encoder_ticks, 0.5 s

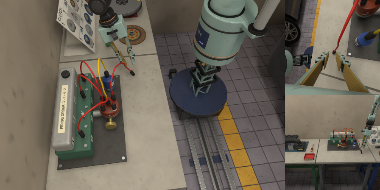R joints 2 46 119 27 33 77, 613 59 113, -24 26 -94, 93 -20 -30, 33. Torso joints 221. Base. Camera 809 826 991, -19 -51 -84, -94 34 0
2076,2568,3401,2354,2428,2920,33,221,0,0,2048

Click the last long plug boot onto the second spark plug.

2072,2587,3401,2369,2400,2906,33,221,0,0,2048
